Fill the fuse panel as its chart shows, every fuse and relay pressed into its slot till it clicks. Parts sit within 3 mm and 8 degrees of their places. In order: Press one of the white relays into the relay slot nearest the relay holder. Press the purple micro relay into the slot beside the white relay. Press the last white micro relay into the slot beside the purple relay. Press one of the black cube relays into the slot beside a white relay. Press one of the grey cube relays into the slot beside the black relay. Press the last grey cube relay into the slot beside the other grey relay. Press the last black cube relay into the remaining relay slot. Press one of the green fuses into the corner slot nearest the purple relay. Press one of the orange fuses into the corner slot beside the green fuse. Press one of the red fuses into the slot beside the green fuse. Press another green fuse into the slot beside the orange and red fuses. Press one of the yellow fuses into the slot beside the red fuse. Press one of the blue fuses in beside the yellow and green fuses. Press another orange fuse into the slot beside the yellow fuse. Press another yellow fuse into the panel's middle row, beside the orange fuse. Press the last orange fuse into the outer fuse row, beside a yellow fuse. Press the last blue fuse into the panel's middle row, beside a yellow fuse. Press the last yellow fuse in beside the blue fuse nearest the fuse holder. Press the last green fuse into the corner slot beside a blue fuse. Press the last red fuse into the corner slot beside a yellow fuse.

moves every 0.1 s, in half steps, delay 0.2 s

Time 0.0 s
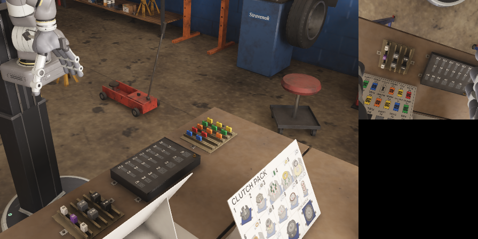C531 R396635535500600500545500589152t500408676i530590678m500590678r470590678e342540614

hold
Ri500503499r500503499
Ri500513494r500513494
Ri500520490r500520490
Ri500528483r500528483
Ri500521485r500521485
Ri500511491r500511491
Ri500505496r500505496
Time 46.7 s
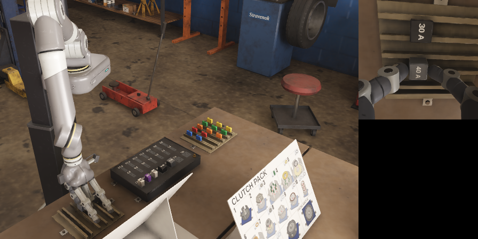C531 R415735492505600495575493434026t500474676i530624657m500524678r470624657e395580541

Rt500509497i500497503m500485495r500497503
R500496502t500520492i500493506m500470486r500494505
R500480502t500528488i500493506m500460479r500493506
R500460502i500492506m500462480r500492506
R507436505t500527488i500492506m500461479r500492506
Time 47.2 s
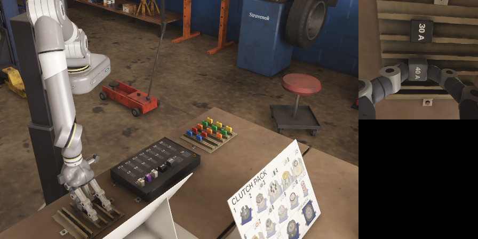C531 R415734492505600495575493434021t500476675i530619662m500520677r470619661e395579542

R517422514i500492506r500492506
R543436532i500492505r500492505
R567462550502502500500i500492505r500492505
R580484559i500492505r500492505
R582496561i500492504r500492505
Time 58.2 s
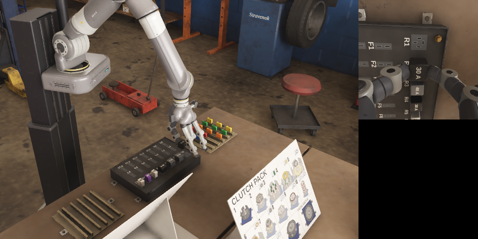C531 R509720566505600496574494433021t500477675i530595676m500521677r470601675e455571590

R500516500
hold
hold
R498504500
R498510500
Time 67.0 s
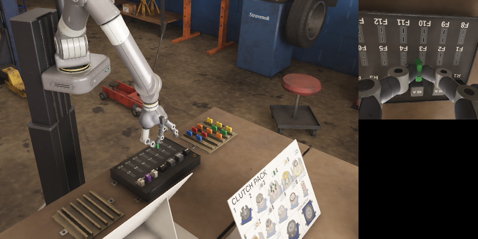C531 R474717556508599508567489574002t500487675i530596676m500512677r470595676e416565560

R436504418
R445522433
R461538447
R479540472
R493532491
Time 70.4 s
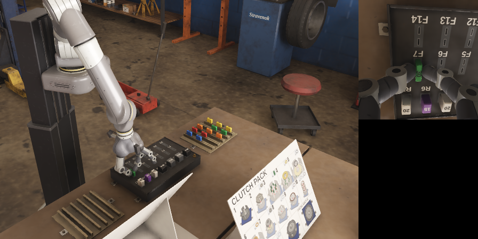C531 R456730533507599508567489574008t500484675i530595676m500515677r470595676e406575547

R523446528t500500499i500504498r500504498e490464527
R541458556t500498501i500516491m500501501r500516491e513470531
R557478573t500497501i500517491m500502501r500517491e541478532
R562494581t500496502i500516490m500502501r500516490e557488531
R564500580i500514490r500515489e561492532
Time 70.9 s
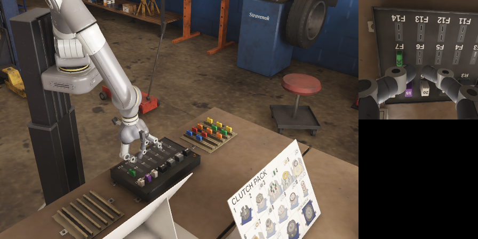C531 R464719544507599508567489574009t500484674i530607670m500516678r470608670e408567555

R562500583i500512490r500512491e561494532
R562500583i500509493r500508493e560496535
R562500583i500505496r500504497
R562500583r500502498
R562498581r500505496
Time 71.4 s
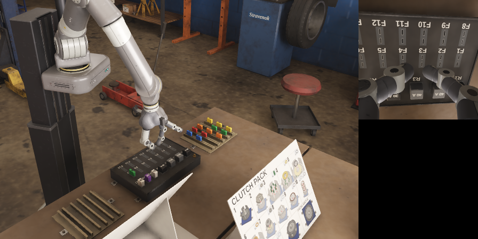C531 R481719566507599508567489573012t500481676i530624657m500517678r470621660e426565565

R562500581
R564500582r500502498
R562500583
R562500583
R562500583
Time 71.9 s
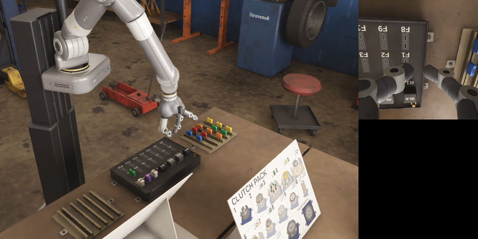C531 R499719589507599508567490574012t500481676i530624657m500517678r470625657e441567577

R562500581
R562500581
R562500581
R562500583
R560508581502502498500
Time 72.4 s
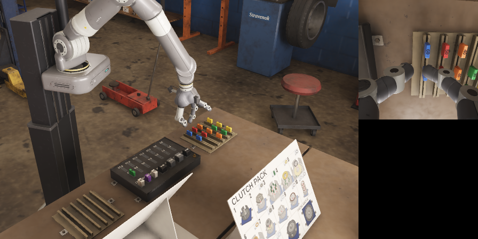C531 R516719612507599508567490573012t500481676i530624657m500517678r470624657e455571590

R553524567
R541538552
R523538530
R509532509
R502518500
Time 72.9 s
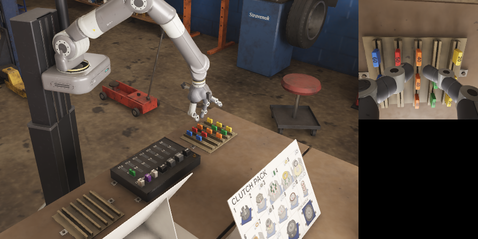C531 R529726628507599508568489573012t500481676i530624657m500517678r470625657e466580600

hold
hold
hold
hold
hold
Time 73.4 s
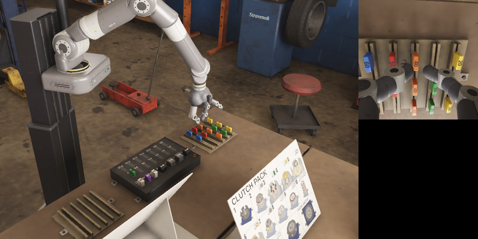C531 R529728629508599509568488573012t500481676i530624657m500517678r470625657e467582600

R500500498
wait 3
R500510500
R500522500
R500530500
R498528500t500504500m500497500
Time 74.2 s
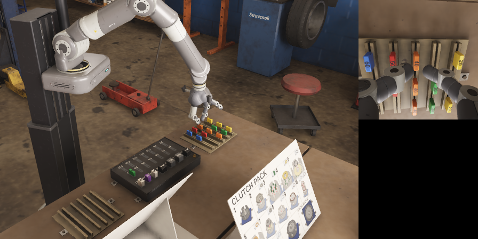C531 R529730628508599509568488573012t500481676i530624657m500517678r470625657e468583600

R498520500t500505500m500496500
R500512500t500505500m500496500
Rt500505500m500496500
Rt500505498i500499501m500492497r500499501
Rt500514493i500494505m500476488r500494505
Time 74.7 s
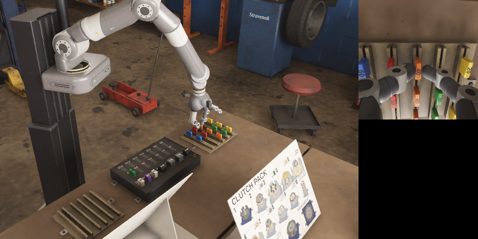C531 R529736628508599509568488573006t500485676i530624657m500515678r470625657e470587601

R500494500t500523487i500493506m500463478r500493506
R500476500t500525486i500492506m500461476r500492506
R498456498t500525486i500492506m500461476r500492506
R489430491t500525487i500492506r500492506
R478416478i500492505r500492505
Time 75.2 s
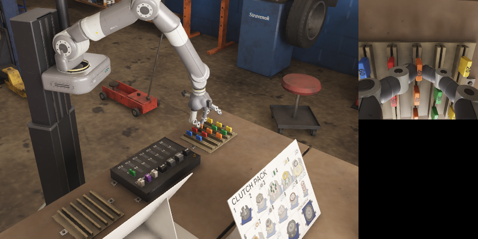C531 R529732628508599508568488573002t500487675i530616664m500512677r470616664e468583601

R457436454i500492505r500492505
R437468432i500492505r500492505
R428490420i500492505r500492505
R424496421i500492504r500492504
R422500421
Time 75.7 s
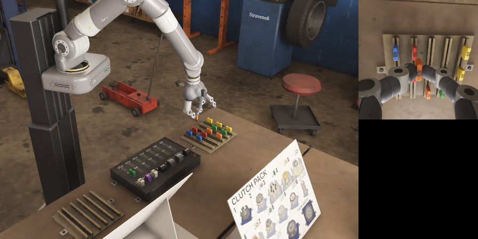C531 R518717616508599508567488573002t500487675i530604672m500513677r470605672e453569592

R424500419i500496502r500496502
R426500419i500496501r500496502
R426500421
R424502421498498502500
R424500421
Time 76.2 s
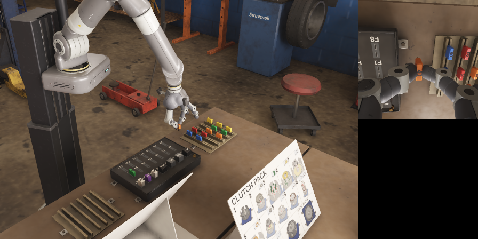C531 R497717594508599509567488573002t500487675i530595676m500513677r470596676e439563579

R426500421
R424500421
R424500421
R426500419
R424500419
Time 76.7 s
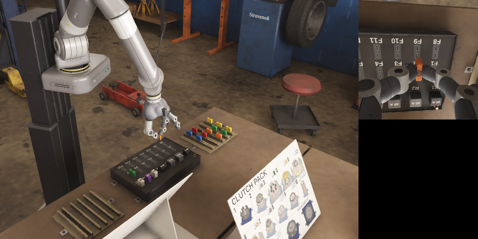C531 R476717572508599508567489574002t500487675i530594676m500513677r470595677e422561568

R424500421e426506461
R426502421e426508463
R428506422500500500500e435510470
R438522436
R453538452
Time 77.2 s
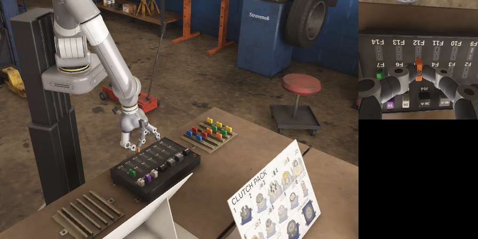C531 R455717550508599508567489574002t500487675i530594676m500513677r470595677e402562558

R477540472
R493532491
R500516500
hold
hold
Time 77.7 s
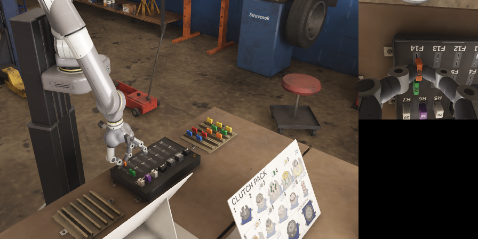C531 R446726541508599509567488574002t500487675i530594676m500513677r470595677e400569551

R500500500
hold
hold
R500500502
hold
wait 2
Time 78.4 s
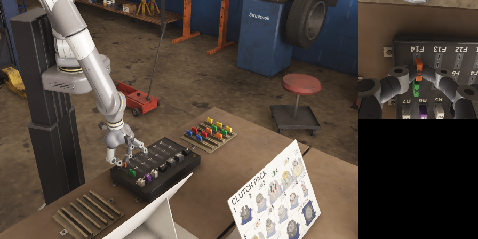C531 R447726541508599508567489574002t500487675i530594676m500513677r470595677e401569552

R500504500
R500508500
R500512500
R500512500
hold
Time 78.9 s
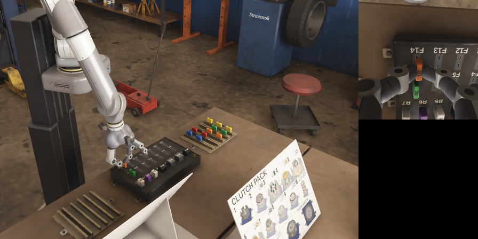C531 R446728541508599508567489574002t500487675i530594676m500513677r470595677e402570551

hold
hold
R500512502
R500520502
R500522500
R500524502
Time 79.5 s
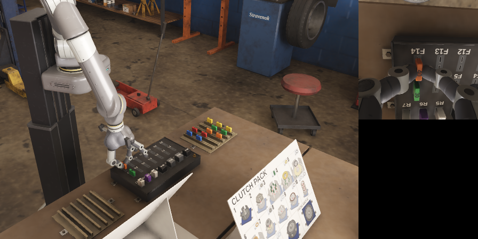C531 R447729541508599508567489574002t500488675i530594676m500513677r470595677e403571550

R500520502
hold
hold
R500506502t500513494m500479490
R500500502t500501500m500499500
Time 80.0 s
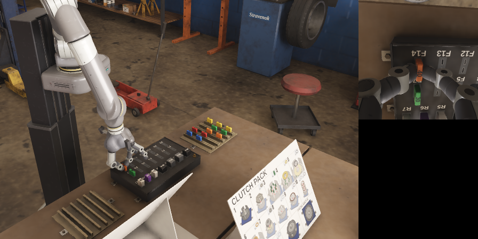C531 R447731541508599508567489574002t500488674i530594676m500513677r470595677e404572549

R500500502t500499500m500501500
R500500502t500498500m500502500
R500498502
R500492502t500498500i500502499r500502499
R500472502i500504498r500504498
R505450506t500499499m500499500
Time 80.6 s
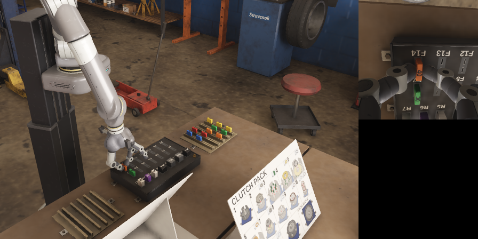C531 R447730541508599508567489574008t500485675i530594676m500516677r470595677e403571550

R525448526i500507497m500499500r500507496
R549460552t500498500i500513493m500501500r500516491
R565478568t500498501i500520488r500519488
R571494574t500498501i500518488r500517488
R571500576t500498501i500514490m500501501r500512491
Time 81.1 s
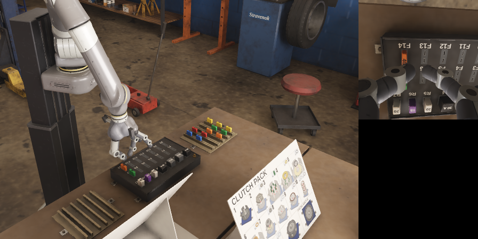C531 R454719549508599508567489574009t500483675i530606670m500516677r470608670e406563559

R571500576i500508494r500508494
R571500576i500505496
R571500576r500501499
R571500576r500501499
R571500576
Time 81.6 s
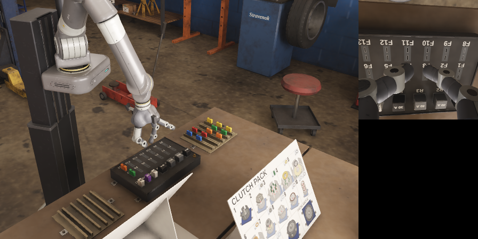C531 R474719570507599508567489574013t500481676i530624658m500517678r470624658e425562569

R571500576
R571500576
R569498576500502500500
R569498576
R571500576
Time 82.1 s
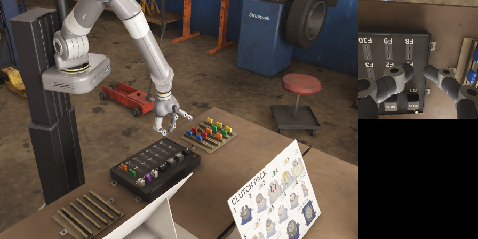C531 R494719591507599508567489573013t500481676i530624657m500517678r470623659e442565581

R571500576
R571502576
R569508572
R558522563
R547536550
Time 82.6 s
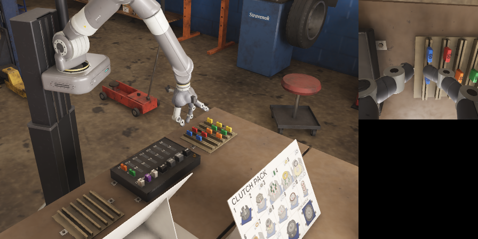C531 R514719612507599508568490573013t500481676i530625657m500517678r470623659e455571593

R527540528
R509534509
R500518500
hold
hold
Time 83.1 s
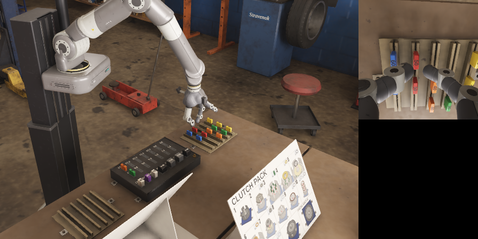C531 R522728621507599508568490573013t500481676i530625657m500517678r470623659e464579597

hold
R500512498
R500524498
R500530500
R502528500t500503501m500495500
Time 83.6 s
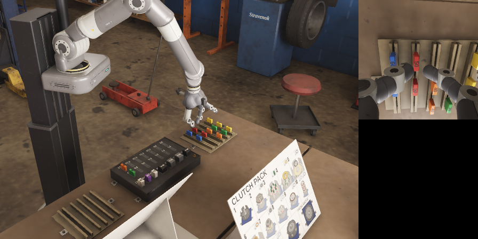C531 R522730621507599508568489573013t500481676i530625657m500517678r470623659e465580597

R500520498t500504501m500494500
R500510500t500505500m500494500
Rt500506500m500497500
Rt500510496i500497502m500484493r500500499
Rt500519491i500493506m500469483r500497503
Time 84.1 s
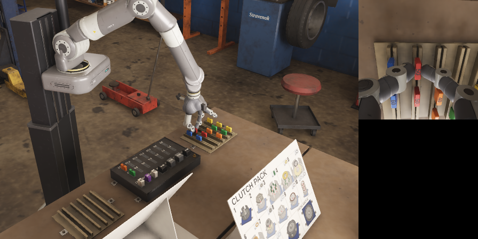C531 R522735621507599508568489573006t500484676i530625657m500513679r470623659e467583598

R500496500t500526485i500493506m500458473r500493506
R500480500i500492506m500459474r500492506
R498458498t500526486i500492506m500459474r500492506
R493434491i500492506r500493505
R484420479t500525486i500492505m500458474r500493505
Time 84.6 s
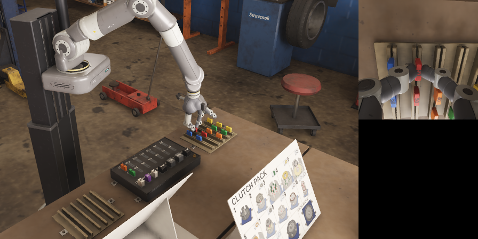C531 R522733621507599508567489573001t500487675i530615664m500512678r470614666e465580597

R468436455i500492505m500459474
R451462430i500492505r500497502e445464451
R442484419i500492505r500500499
R438496415
R438502417r500499501
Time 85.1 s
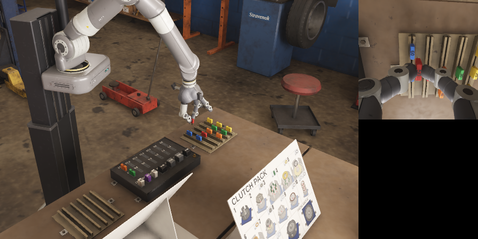C531 R514717609508599508567489573002t500487675i530604672m500512678r470606671e450568588

R438500415500500500500r500493504
R438500415r500494504
R438500415r500501499
R438500417
R440500417
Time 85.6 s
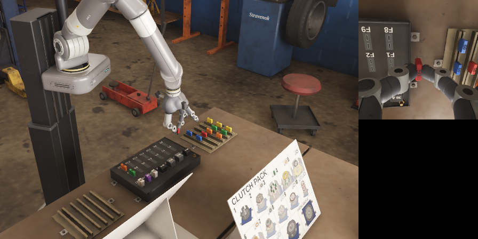C531 R496717586508599508567488573002t500487675i530599675m500512678r470599676e436564575

R438502415
R438502415
R438500417
R440500417
R440502417
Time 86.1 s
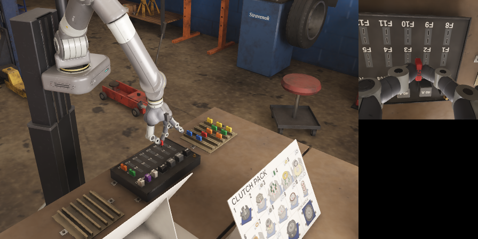C531 R479717563508599508567488573002t500487675i530599675m500512678r470602674e420564563

R440506419
R451522432
R465538453
R484540475
R495532492
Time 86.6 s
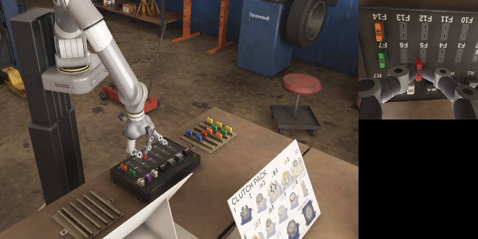C531 R464720542508599509567488573002t500487675i530599675m500512678r470602674e409569553

R498516500
hold
hold
R500500500500498500500
hold
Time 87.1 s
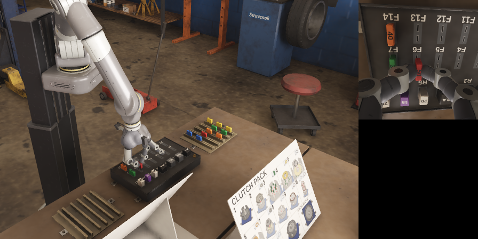C531 R462726540508599508567489573002t500487675i530599675m500512678r470602674e411572551

R502502500
R502504500
R500510500
R500512500
hold
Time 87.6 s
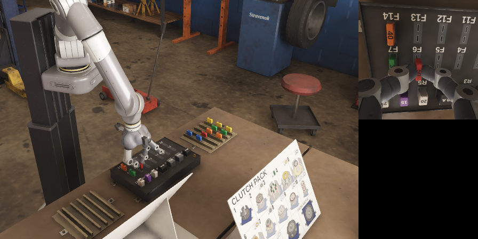C531 R463727540508599508567489574002t500487675i530599675m500512678r470602674e411573551

hold
hold
R500512500
R500520500
R500524500
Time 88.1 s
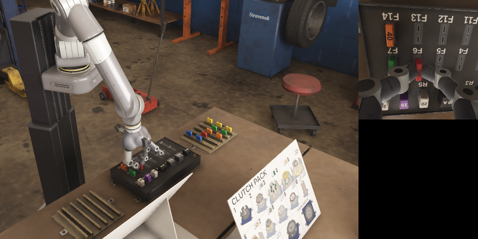C531 R463729540508599508567488574002t500487675i530599675m500512678r470602674e412574550

R500524500
R500520500
hold
hold
R500506500t500513494m500477490r500503498
R500500500t500499500m500499500r500501500
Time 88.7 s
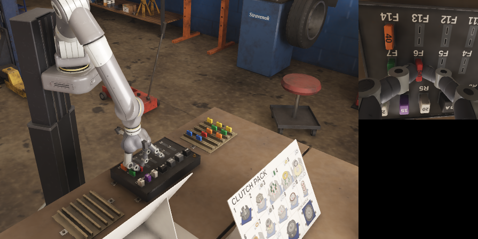C531 R463731540508599508567488574001t500488674i530599675m500513678r470602674e413575549

R500500500t500499500m500501500
R500500500t500498500m500502500
R500498500t500498500m500502500r500500501
R500492500i500502499
R500472502t500498500i500505497m500501500r500504498
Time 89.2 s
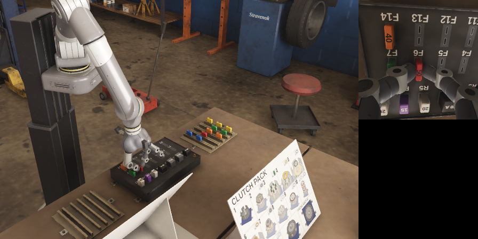C531 R463730540508599508567488574007t500485675i530599675m500515678r470603673e413575550

R505452506i500506497r500505497
R527448526t500498500i500514491r500513491
R549458552i500514491m500501500r500513491
R565478566t500498501i500512491r500508494
R571494572i500510492r500506496
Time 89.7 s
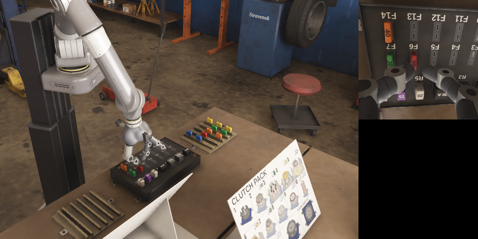C531 R466720544508599508567488574011t500482675i530609669m500516678r470611669e413567556

R571500574i500508493r500507494
R571500574r500507494
R571500574i500504497
R571500574r500505496
R571500574r500504496e555510531
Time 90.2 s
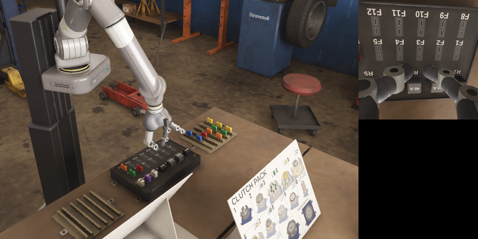C531 R486719564508599508567489574013t500481676i530623658m500517678r470620661e429567566

R571500576e553512531
R571500574
R571500574
R571498574
R571500574
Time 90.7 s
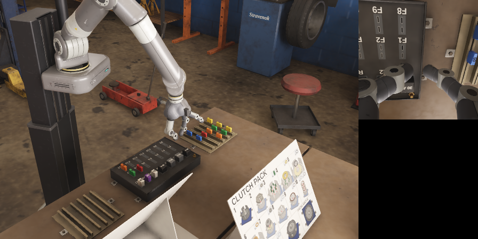C531 R506719584507599508567489574013t500481676i530625657m500517678r470625657e445570576

R571500574
R573500573
R571500574500502500500
R571500572
R571502572500500498500
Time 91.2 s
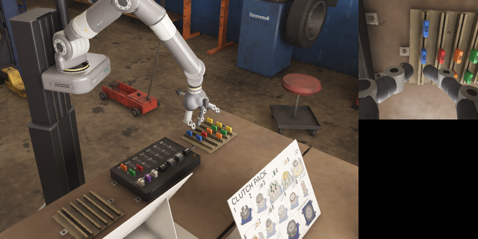C531 R526719605507599508567489573013t500481676i530625657m500517678r470625656e458577588

R569508572
R558522563
R545536548
R527538526
R511532509
